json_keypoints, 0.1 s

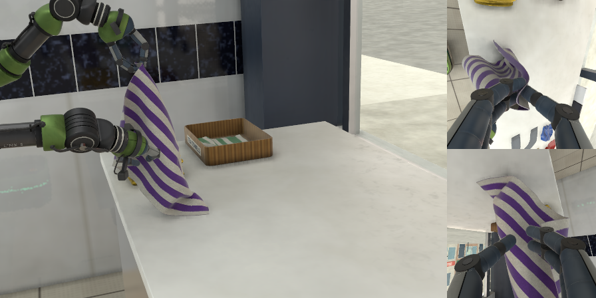R 532 -87 204, 37 74 -56, -90 44 -1, 14, tips 0 -16 145, 12 15 147, -12 15 146. L 567 31 412, 43 -1 -90, 89 -12 43, 0, tips 0 7 145, 12 -2 146, -12 -5 147. Base. Camera 326 -1430 644, 28 91 -30, 95 -31 -5
{"right": {"points": [488.3, -175.8, 271.2, 547.8, -94.6, 203.8, 517.1, -79.4, 203.6], "thumb": [0.0, -16.3, 145.4], "index": [11.5, 14.7, 146.6], "middle": [-11.5, 15.5, 146.4]}, "left": {"points": [514.9, 32.7, 520.3, 575.8, 30.0, 416.4, 557.9, 32.3, 407.8], "thumb": [0.0, 6.6, 144.8], "index": [11.5, -2.5, 146.4], "middle": [-11.5, -5.1, 146.5]}, "base": [0.0, 0.0, 0.000]}

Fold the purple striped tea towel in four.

{"right": {"points": [488.3, -175.8, 271.2, 547.9, -94.6, 203.8, 516.9, -79.4, 203.6], "thumb": [0.0, -16.4, 145.4], "index": [11.5, 15.1, 146.7], "middle": [-11.5, 16.0, 146.6]}, "left": {"points": [514.7, 32.7, 520.4, 575.6, 30.0, 416.5, 557.8, 32.3, 407.9], "thumb": [0.0, -16.2, 131.8], "index": [11.5, 16.2, 136.6], "middle": [-11.5, 13.9, 136.5]}}
